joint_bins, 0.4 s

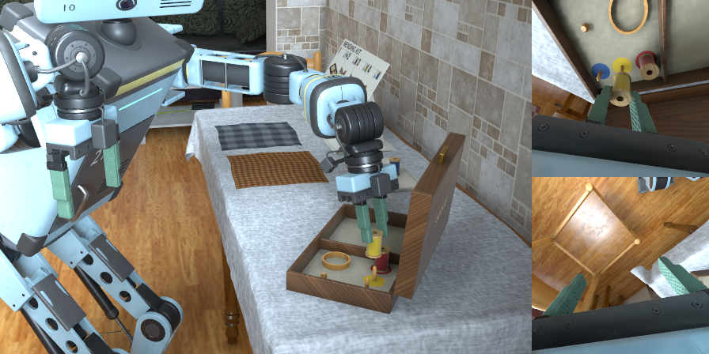R joints 47 101 14 135 119 -103 48, 304 -377 280, 0 0 -100, 0 100 0, 110. L joints 121 0 -92 52 -94 73 -162, 667 -32 109, 22 -14 -97, 56 83 1, 30. Torso joints 338. Base. Camera 846 -1114 658, -32 87 -37, 94 34 -1

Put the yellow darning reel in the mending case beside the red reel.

129 127 127 128 127 127 128 255 124 125 127 124 126 123 126 46 128 128 128 128
